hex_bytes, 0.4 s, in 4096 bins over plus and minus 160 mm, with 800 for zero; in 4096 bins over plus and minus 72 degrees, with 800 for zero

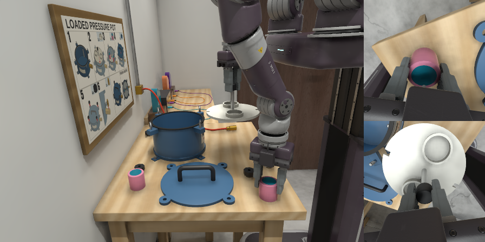R 162 177 791, 0 100 0, 83 0 55, 25. L 205 384 524, 0 100 0, -82 0 57, 46. Base. Camera 1243, -2 34 94, 100 7 0

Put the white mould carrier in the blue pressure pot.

ABF59B62B7FE8047EFFE98008008008008008009C2800800800
